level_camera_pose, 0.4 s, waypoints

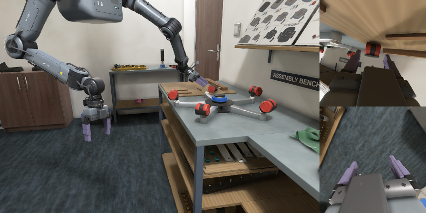R -278 375 804, -1 99 -12, -56 -10 -82, 94. L 316 298 1444, 76 55 -33, 40 0 92, 70. Base. Camera 363, -1 30 95, 100 3 0
R430594451499599488444490418094 L579574611576555467540500592070 B500500500

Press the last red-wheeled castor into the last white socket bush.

R431594451 L591582606577555468539500592070
